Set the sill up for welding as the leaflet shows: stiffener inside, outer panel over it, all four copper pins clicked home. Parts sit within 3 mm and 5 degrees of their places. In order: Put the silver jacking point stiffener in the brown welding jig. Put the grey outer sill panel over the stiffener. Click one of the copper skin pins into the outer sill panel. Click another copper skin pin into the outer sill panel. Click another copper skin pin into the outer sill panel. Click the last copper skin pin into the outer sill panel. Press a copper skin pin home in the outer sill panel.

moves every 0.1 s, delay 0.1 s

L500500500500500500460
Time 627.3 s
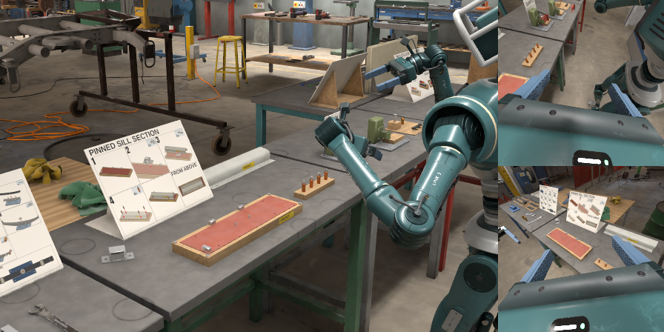C520 R598595704407537492487490599110e682634740 L577626623549548573581507441110e588635530

R502493503500501498500 L493504501499498500460
R506483509499503496500 L481509501497494501460
R511481516499506492500 L467516502494490503466
R517487524499509488500 L457521502492487503500
R520491529498511485500 L452524503492485503500
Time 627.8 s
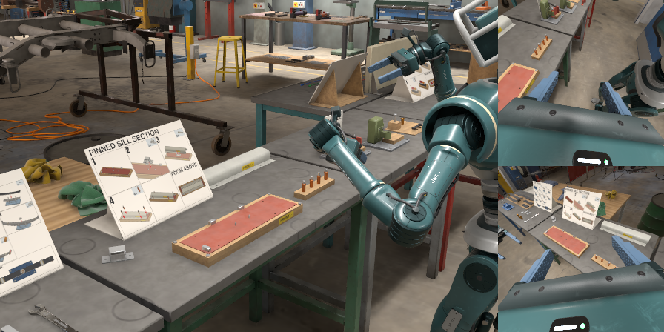C520 R602589711411546499494492600110e681624743 L565632623538554575587505452074e586632529

R522493530497511485500e512466512 L450525503491484503500
R522494529497510485500e522462513 L449524502491485503500
R522493529496511485500e526461512 L450524502491485503500
R522493529496511485500e527460509 L457521501492486503500
R521493528495510486500e525464505 L467516501494489502500e494490500
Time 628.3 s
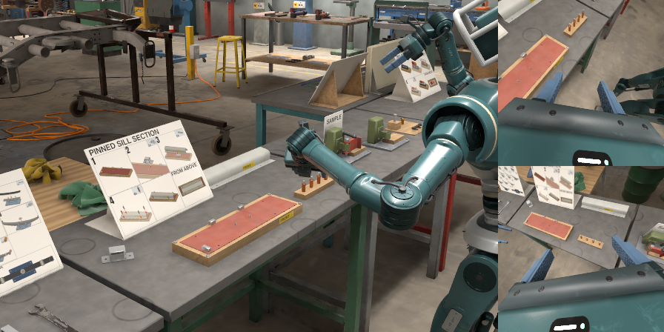C520 R613585726428569511513498599110e691605749 L540645624517567572597503475067e579622530

R518494524496509488500e520470502 L480509501496493501500e493483501
R514495517497507491500e516478501 L491503501
R509498510498504495500e510487500
R503499504499502498500e504495500
R500499501
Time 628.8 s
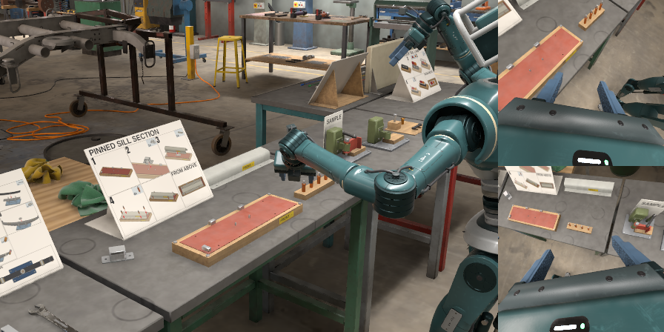C520 R620583734440579514523500597110e698595750 L535647625512570571598503481067e577617530

hold
hold
B501501500
B505505500
B510510501
B514515502
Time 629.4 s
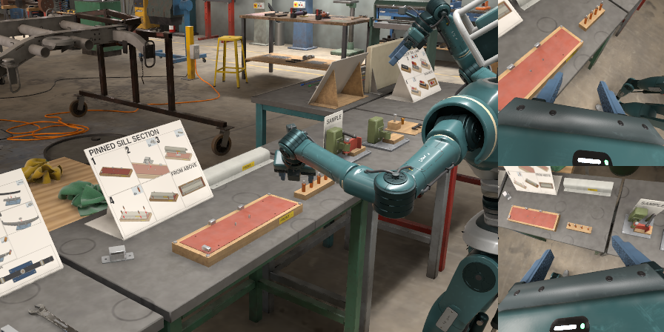C520 R619583734440579514523500597110e696594750 L533646625511570571598503481067e575617530

B519519502
B523524502
B527528502
R498501500 B530531503
B533533503
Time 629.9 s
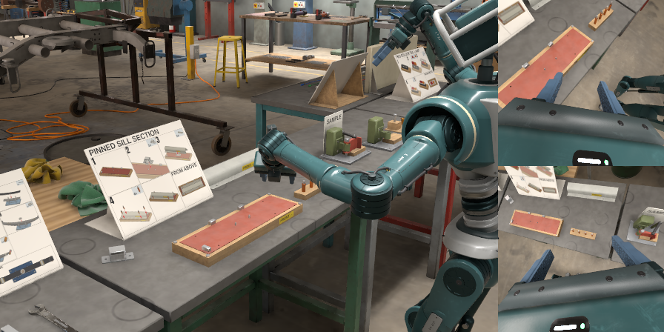C520 R601583733440579514522500597110e677595748 L517647622511570571598503482067e558617528

B535535503
B536537503
B537539503
B538539503
B538539504
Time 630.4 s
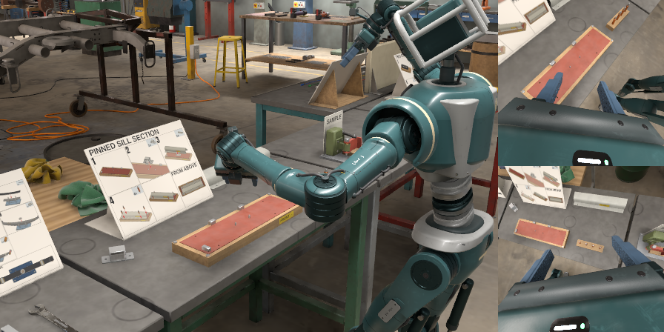C520 R572583729440579513521500598110e648595746 L490647618510570571598503483067e531617524

L500500500 B537538504
B535536503
B533533503
B530531503
B527528502
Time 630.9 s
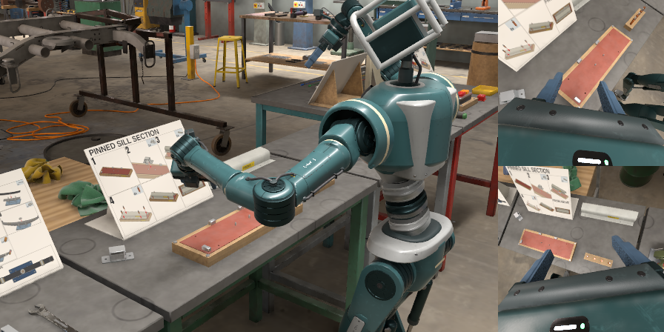C520 R544583726440579512520500598110e620595744 L463647614509570571599503484067e507617520

B524524502
B519519502
B515515502
B510511501
B506506500
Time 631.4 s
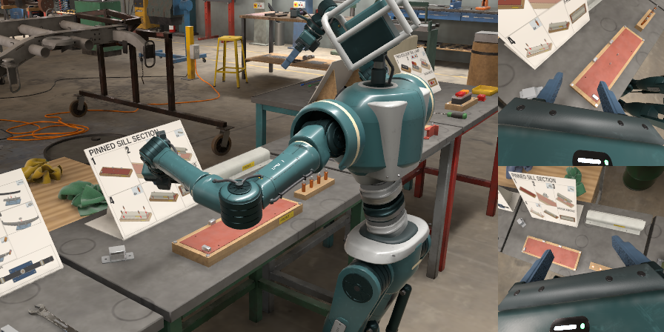C520 R528583724440579512519500598110e606595743 L448647611509570571599503485067e494617518

hold
hold
hold
hold
hold
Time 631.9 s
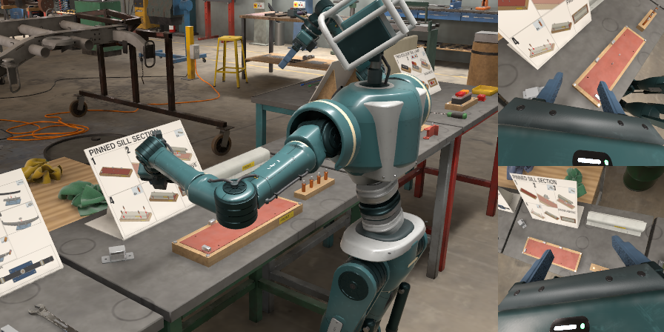C520 R528583724439579512520500598110e606595743 L447647611509570571599503485067e493617518

hold
hold
hold
R500505500e500505500 L500505500e500505500
R500513500e500513500 L500513500e500513500
R500521500e501520500 L500521500e500520500
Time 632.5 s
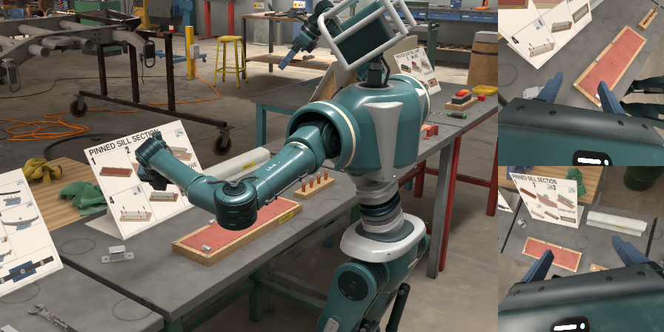C520 R528585724440579512519500598110e606597743 L447649611509570571599503485067e493620518

R500526500e501524500 L500526500e500523500
R500527500e502526500 L500527500e500524500
R500525500e501525500 L500526500e500524500
R500521500e499522500 L500521500e500523500
R500514500e497516499 L500513500e499518500
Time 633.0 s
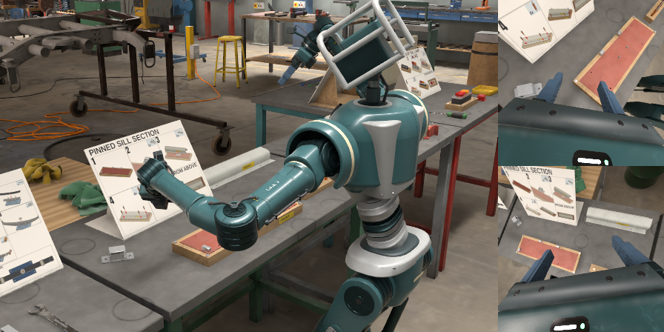C520 R527599724440579512520500598110e606610743 L447663611509570571599503485067e493632518

Le499510501
hold
hold
hold
hold
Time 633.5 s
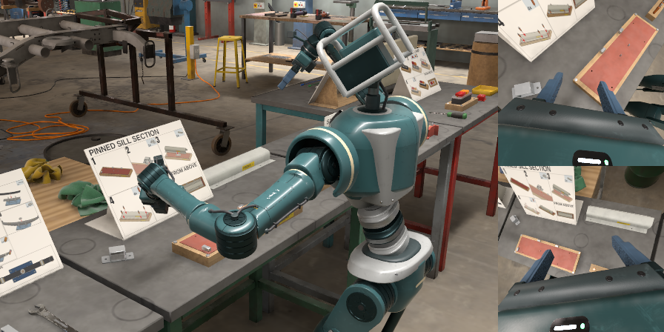C520 R527600724440579512519500598110e606611743 L447664611509570571599503485067e493635519

L490505499498497500500
L480510498496494500500
L477511498496492500500
L478510497496492500500e491475504
L479509496496493500500e492490506
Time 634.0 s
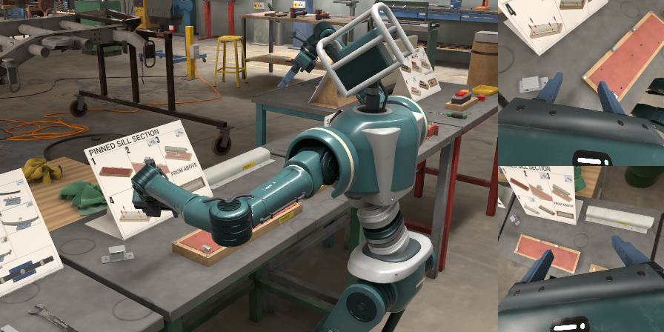C520 R527600724440579512520500598110e606612743 L439668611503574568600502494067e490626520

L479509496496493500500e493509508
L474513497495491499500
L465519496493488499500
L459521496492486499500
L457522496492486498500
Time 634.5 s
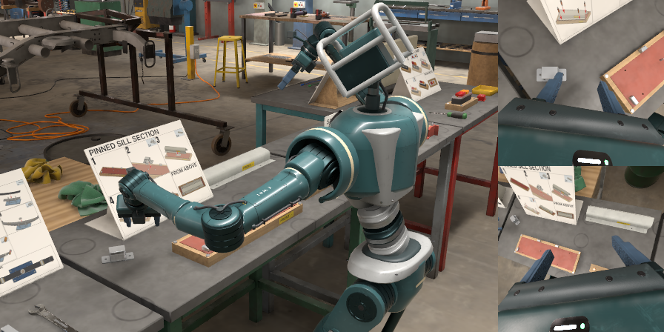C520 R527600724440579512520500598110e606611743 L423676609493580559599501511067e484638528

L459523497492486498500
L464526500493488498500
L474526504495491499500
L484524507497495500500
L493517506
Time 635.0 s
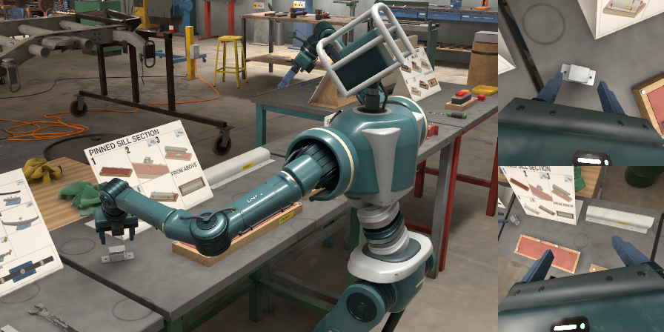C520 R527600724440579512520500598110e606611743 L407689610486586548596499528067e478646543

L498508503
hold
hold
L500501501
L499507506500501500500
L498515511
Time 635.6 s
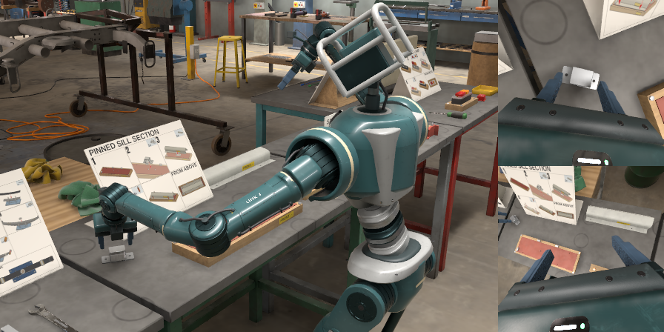C520 R527600724440579512519500598110e606611743 L407691611486587548596500529067e477648545

L499519510500501500500
L499517505
L500511501
hold
hold
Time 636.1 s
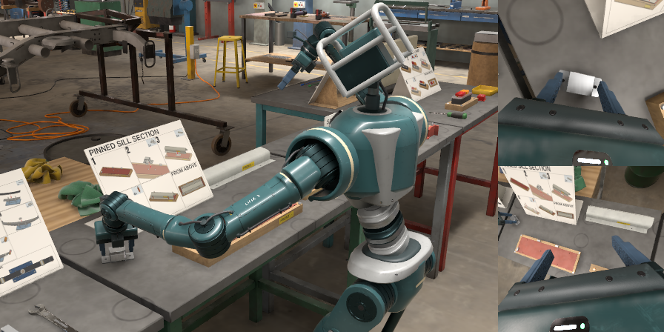C520 R527600724440579512520500598110e606611743 L406698615486587548596500528067e477651548

hold
L500500500500500500460
L500500500500500500460
L500500500500500500460
L500500500500500500460
L500500500500500500460
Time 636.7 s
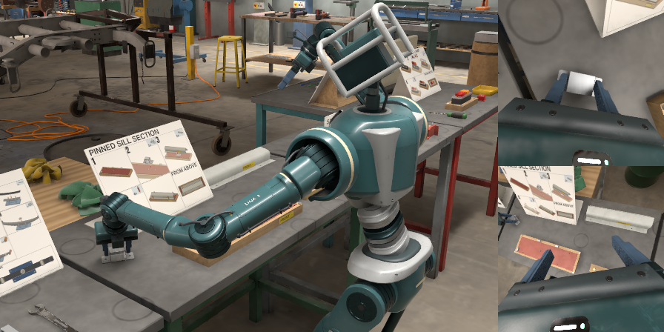C520 R527600724440579512520500598110e606611743 L406698615486587548596500528045e477651548

L500500500500500500490
L500493500500500500490
L500480500500500500490
L501466502
L505458504
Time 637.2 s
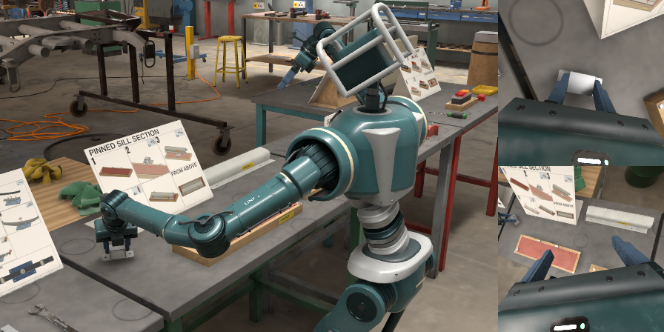C520 R527600724440579512520500598110e606611743 L406693615486587548596500528045e476648547

L514463512
L526476524500499500500
L536490534500498499500
L540496538500498499500
L537498534501498500500
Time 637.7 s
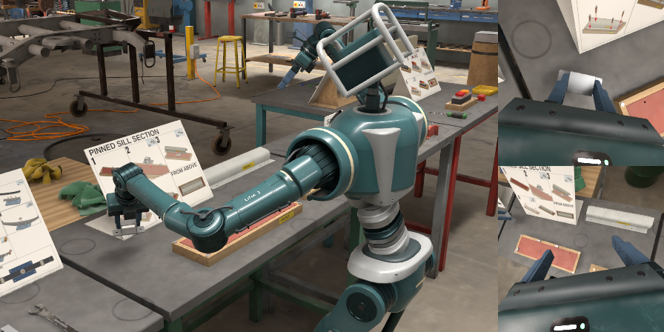C520 R527600724440579512520500598110e606611743 L418680626485587547595500530045e476646545

L529499527
L518500517
L507499508
hold
hold
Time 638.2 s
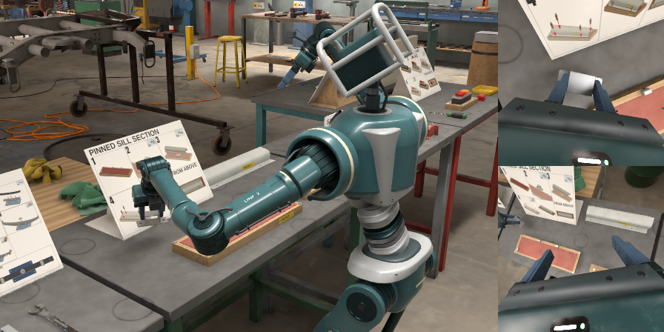C520 R527600724440579512519500598110e606611743 L428680636484586548595500531045e476648547

L500500499500499500500
hold
L500500500500500500500
B500499501
B499495504
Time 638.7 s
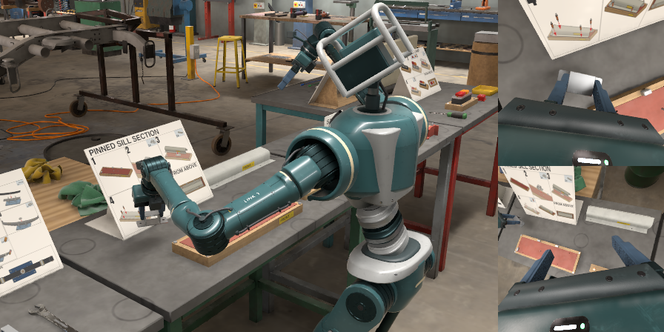C520 R527600724440579512519500598110e606611743 L428680635484586548595500532045e476648547

B498490509
B498484514
B498479518
B497474522
L501499500 B496471525
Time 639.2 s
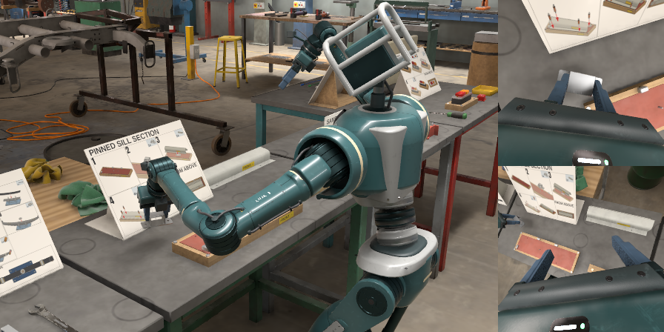C520 R528600727439579509514500599110e605611750 L434680633482586547593500537045e487648547

B496468528
B496465530
B496463532
B496462533
B496462533
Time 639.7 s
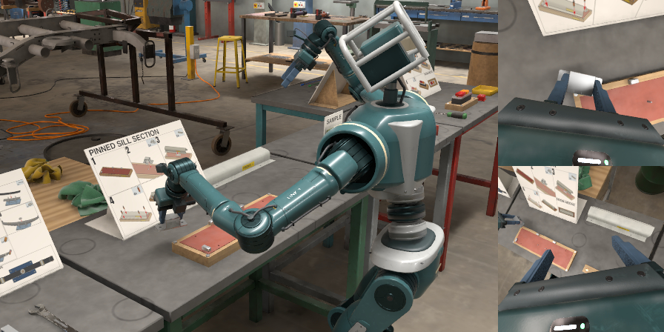C520 R529600733438579502503500600110e603611764 L446680629476586545588500547045e508648550

B496463532
B496464531
B496466529
B496470527
B496474524
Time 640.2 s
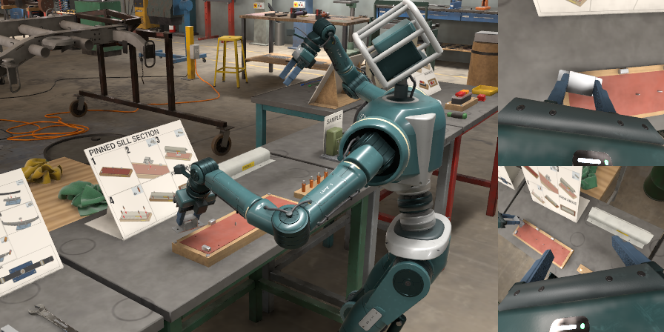C520 R529600739439579495492500600110e599611778 L458680627472586542583500556045e528648554

B497478520
B498482515
B499487511
B499493506
hold
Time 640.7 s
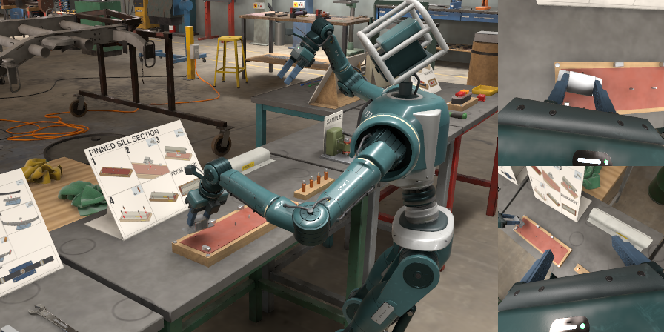C520 R528600742439579492487500599110e597611784 L463680626470586540580500561045e537648557

hold
B500499501
B500497502
B499496503
B499495504
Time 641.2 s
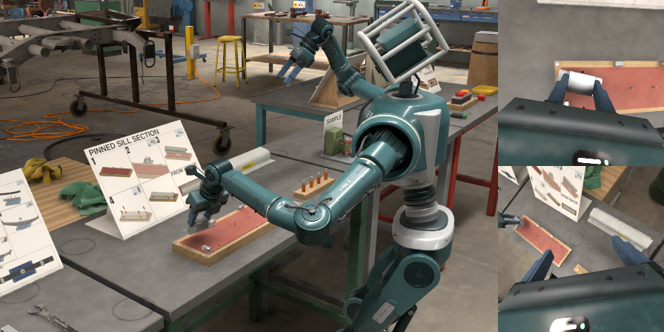C520 R528600742439579492486500599110e596611785 L464680626469586540579500561045e538648558

B499494505
B499493506
B499493506
B499493507
B499492507
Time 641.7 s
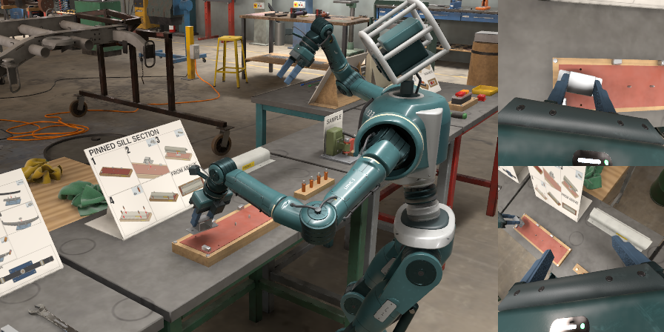C520 R528600743439579490484500599110e595611788 L466680626469586539578500563045e542648559

B499491508
B499490508
B499490509
B498490509
B498489509
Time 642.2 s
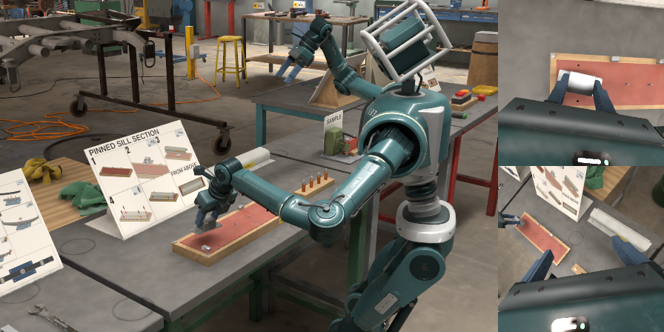C520 R528600745440579488481500598110e594611791 L470680625467586538576500565045e547648561

B498489510
B499489510
B499489510
B499489509
B498489509
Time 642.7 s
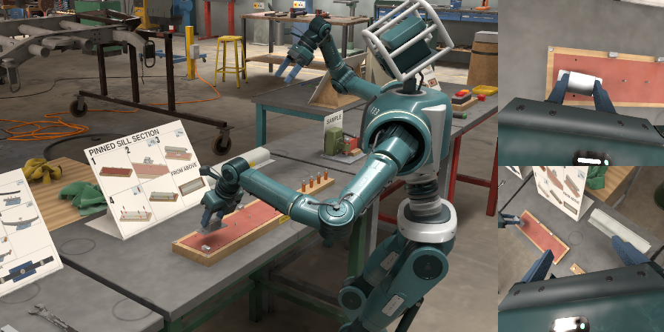C520 R528600747440579486478500597110e592611795 L474680625466586537574500568045e553648564

B498489509
B499490509
B499490509
B499490509
B498491508
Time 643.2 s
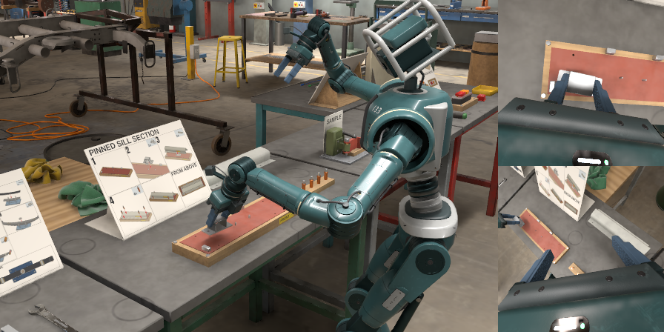C520 R527600748440579484475500597110e590611799 L477680625465586536571500570045e559648567

B499492507
B499492506
B499493506
B499494506
B499495505
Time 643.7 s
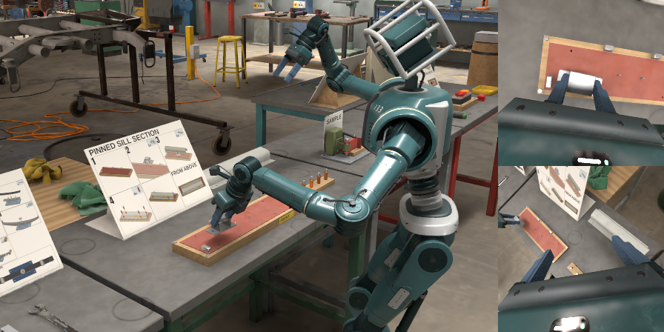C520 R527600750441579483472500596110e588611802 L480680625464586535570500572045e563648569

B499495504
B500496503
B500497503
hold
hold
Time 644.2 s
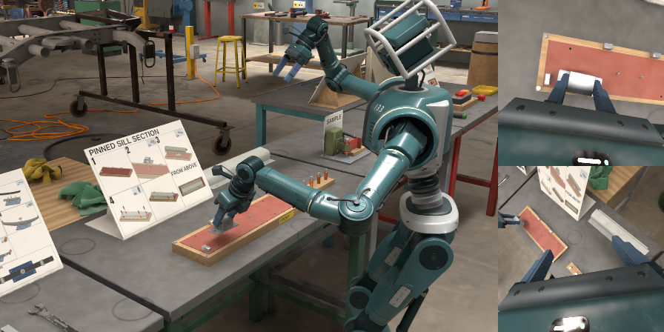C520 R527600750441579482471500596110e587611803 L481680625464586535569500572045e565648570

hold
hold
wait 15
L503491506
L507484515500499500500
L512488529500498500500
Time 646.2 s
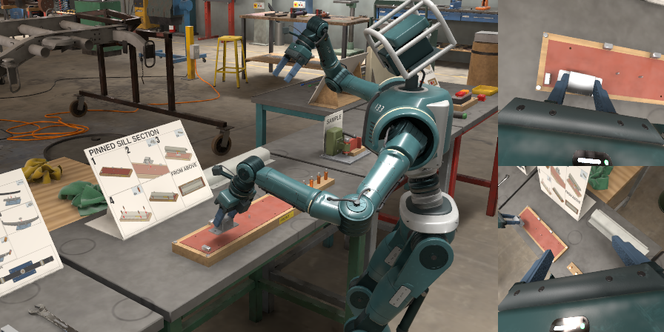C520 R527600750441579482471500596110e587611803 L482677627463586535569500573045e564647570

L517499540500497500500
L519505545500497500500
L520506545500497500500
L519507543501498500500
L517510539501498500500
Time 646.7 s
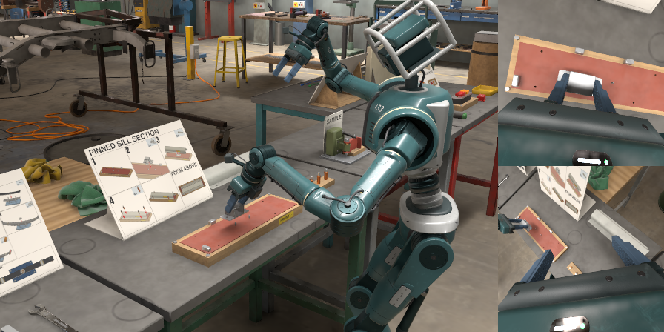C520 R527600750441579482471500596110e587611803 L491677648461586532565500576045e559653577

L511516526
L506520513500499500500
L502514504
L501505501
hold
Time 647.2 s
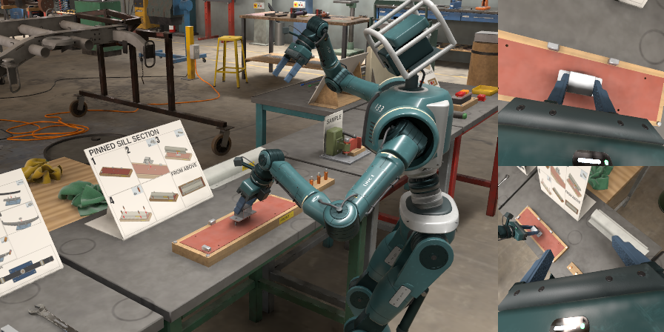C520 R527600750441579482471500596110e587611803 L495685657461586532563500578045e559657581

hold
L499505500
L498511500
L499513500
L500510500
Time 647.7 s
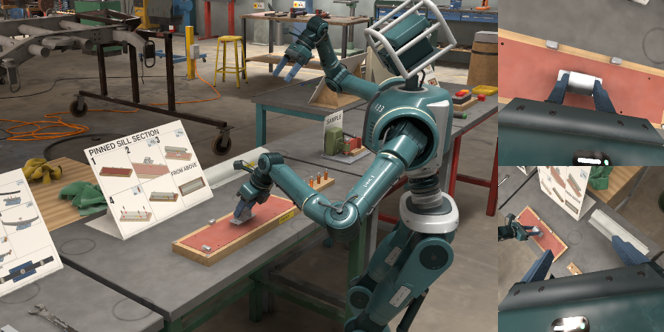C520 R527600750441579482471500596110e587611803 L495688657461586532563500578045e560658581

L500506500
hold
hold
L500501500500501500500
hold
L500501500500500500500
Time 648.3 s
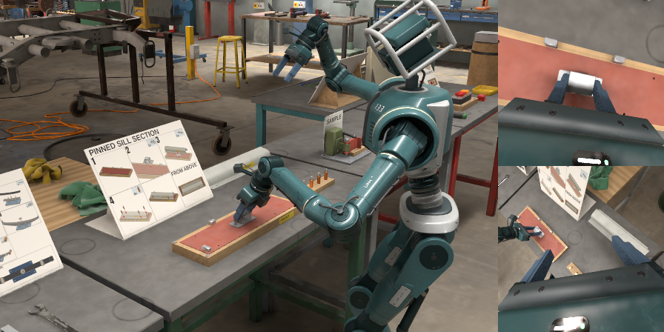C520 R527600750441579482471500596110e587611803 L495690658461586532564500577045e560659581

hold
hold
L500501500500500500513
hold
hold
hold
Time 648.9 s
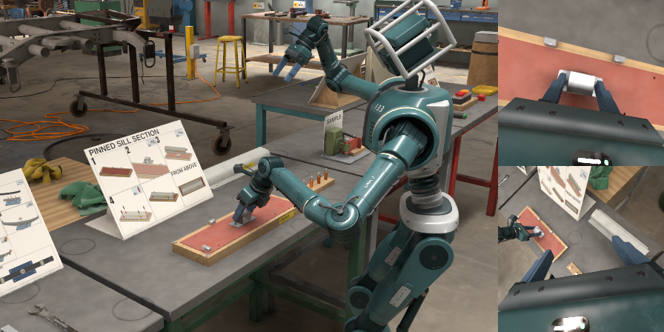C520 R527600750441579482471500596110e587611803 L495690658461586532564500577058e560659581

R499501501500500500474 L500498500
R492509504500498500500e508500505 L501487497
R483519509500496500500e512505508 L502474492500499500500
R475528514500495500500 L508472480501498501500
R470534517500494499500 L513477466501496502500
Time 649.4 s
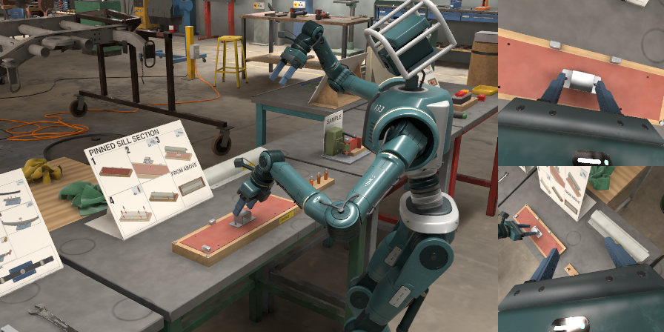C520 R521607753442579480467500594084e591614805 L496682654460586532562500578058e561655577

R468537518500493499500 L517485455502495502500
R468538518500492500500 L518490451502495502500
R470540520500492500500 L519492449502495502500
R473540521501492500500 L518492450501495502500
R478538520501491500500 L517492454501495502500
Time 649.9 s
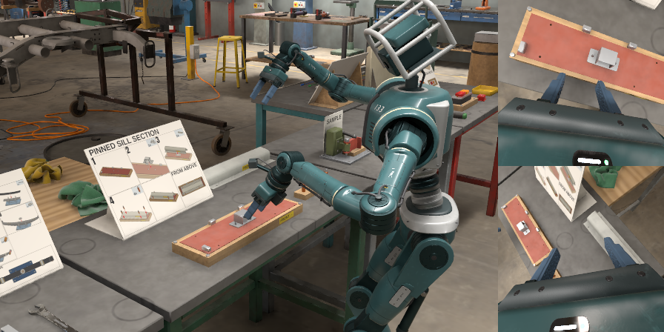C520 R505628763447580472453500588084e591624806 L505676628453583530555500584058e582635556

R482536519501491500500 L515493459501496502500
R483537521500491500500 L516493457501496502500e533404496
R483540523500490500500 L517492453502495502500
R483543524501488499500 L518490448502494503500
R483543525501488499500 L518490448501494503500
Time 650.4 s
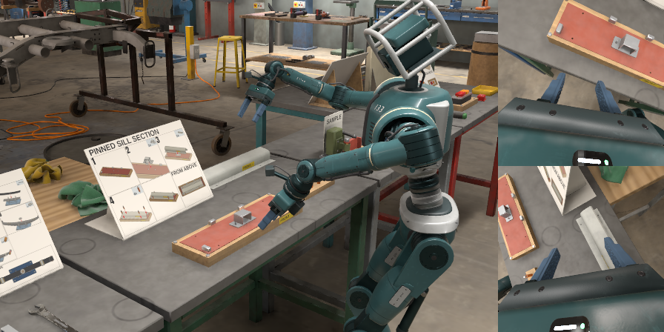C520 R496648775454581463438500578084e590632804 L515672605448581529548500588058e600592554

R484544525501489500500 L515492453501495503500
R486545526501489500500 L512495464501496502500
R489545525501490500500 L508497478501497501500
R492546524501492500500 L504499491
R493542516501495500500
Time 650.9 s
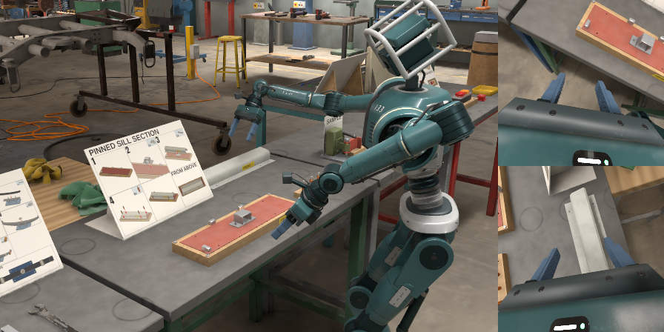C520 R489672788463582455424501565084e583637797 L520669589444578526542500591058e613586556

R491535505501497500500
R492523497
hold
R499502500 L500500500
hold
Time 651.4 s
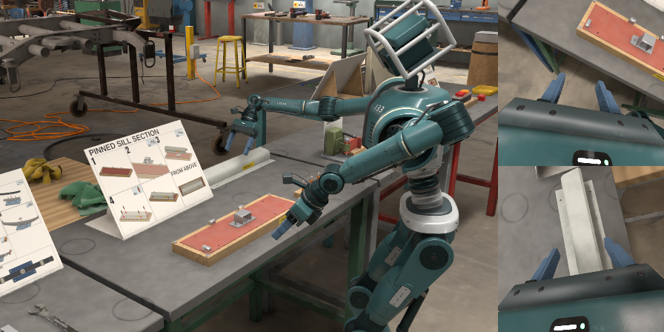C520 R487683789464582455422500563084e579639793 L520670589444578526542500591058e612586556

hold
R496512498501499500500
R494525497
R495531497
R497529499500500499500
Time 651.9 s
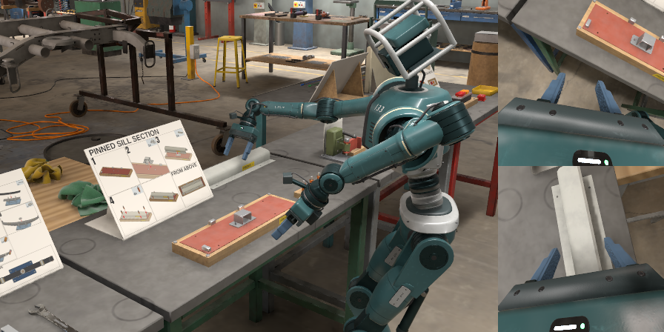C520 R485691788465582455421500562084e576641789 L520670589444579526542500591058e612586556

R499526500
R500522500
R500514501
R500505501
hold
